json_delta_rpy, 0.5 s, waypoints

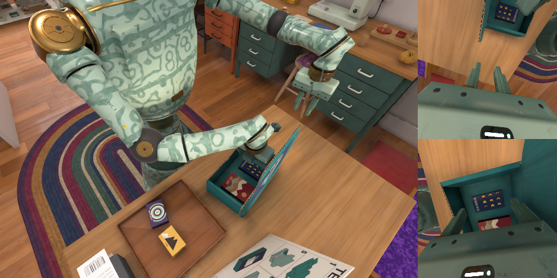R 486 18 81, 1 22 -97, 100 0 1, 98. L 534 189 234, -1 -10 -99, -100 -1 1, 30. Base. Camera 630 -404 746, -39 47 -79, 77 63 0

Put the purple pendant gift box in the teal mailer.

{"right": {"position": {"x": -34.1, "y": -72.6, "z": 54.3}, "rotation": {"roll": -2.0, "pitch": 2.7, "yaw": -25.4}}, "left": {"position": {"x": -0.1, "y": -0.1, "z": 0.0}, "rotation": {"roll": 0.1, "pitch": -0.1, "yaw": 0.0}}}
